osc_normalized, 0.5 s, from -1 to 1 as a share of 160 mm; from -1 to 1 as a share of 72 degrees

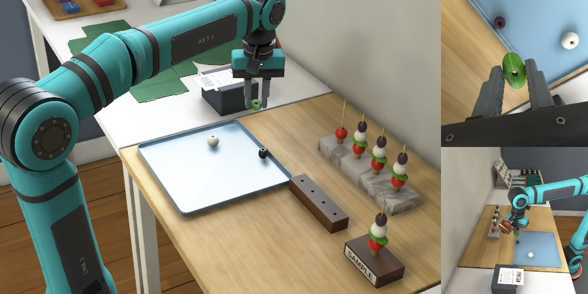R 510 175 132, 0 1 -100, -92 39 0, 25. Camera -93 -864 834, 37 74 -57, 90 -44 0

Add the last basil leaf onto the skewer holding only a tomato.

[0.629, -0.372, 0.160, 0.002, 0.005, 0.216, 0.57]
